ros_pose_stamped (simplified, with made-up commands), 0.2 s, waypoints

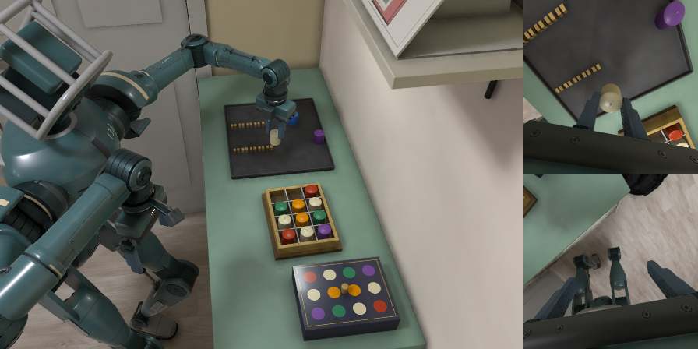R 319 -149 1094, 0 0 -100, 0 -100 0, 110. L 407 429 935, 0 1 -100, 95 -31 0, 33. Base. Camera 712 -618 1865, -22 66 -71, 95 30 -1
right_pose: {position: {x: 0.3190, y: -0.1494, z: 1.0935}, orientation: {x: 1.000, y: 0.000, z: 0.000, w: 0.000}}
right_gripper: {position: 0.1100}
left_pose: {position: {x: 0.4072, y: 0.4286, z: 0.9350}, orientation: {x: -0.809, y: -0.588, z: -0.001, w: 0.003}}
left_gripper: {position: 0.0327}
base: {forward: 0.0000, left: 0.0000, turn_left: 0.000}

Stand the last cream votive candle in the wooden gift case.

right_pose: {position: {x: 0.3189, y: -0.1496, z: 1.0933}, orientation: {x: 1.000, y: 0.000, z: 0.000, w: 0.000}}
left_pose: {position: {x: 0.4440, y: 0.3729, z: 0.9344}, orientation: {x: -0.809, y: -0.588, z: -0.002, w: 0.002}}
left_gripper: {position: 0.0269}
base: {forward: -0.0001, left: 0.0000, turn_left: 0.000}
